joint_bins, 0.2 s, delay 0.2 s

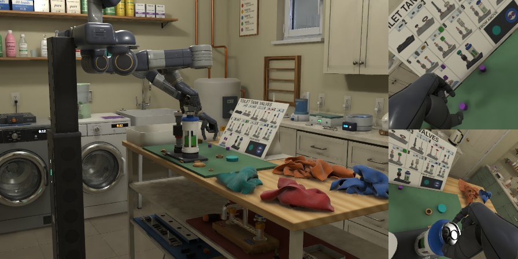R joints 18 93 -96 109 62 -106 126, 441 -79 241, 0 1 -100, 79 -61 0, 30, tips 15 16 124, 14 77 125, 7 45 63, -10 43 56, -22 41 51. L joints 20 83 -124 55 74 -27 46, 670 138 68, 0 0 -100, -98 19 0, 21, tips 15 -21 124, 15 -72 125, 6 -43 74, -10 -40 66, -22 -39 60. Torso joints 703. Base. Camera -468 -1840 451, 46 87 -15, 88 -47 0

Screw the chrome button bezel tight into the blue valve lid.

130 135 122 130 132 138 125 74 127 121 129 127 137 129 128 128 128 128 128 128 128 128 128 128 128 128 128 128 128 128 56 128 128 128 128 128 128 128 128 128 128 128 128 128 128 128 128 128 128 128
